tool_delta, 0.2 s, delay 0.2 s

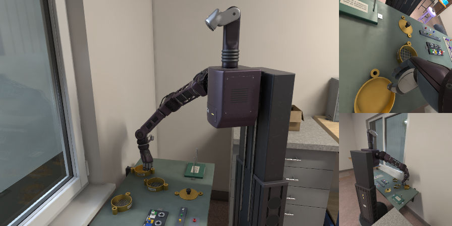R -148 714 1316, -22 94 28, 54 35 -77, 19, tips 13 23 105, 18 55 105, 3 55 105, -10 56 102, -23 58 92. Base. Camera 776, -1 28 96, 100 2 0

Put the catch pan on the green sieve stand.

R500501504500500500501t500500500i500500500m500500500l500500500 B500500500
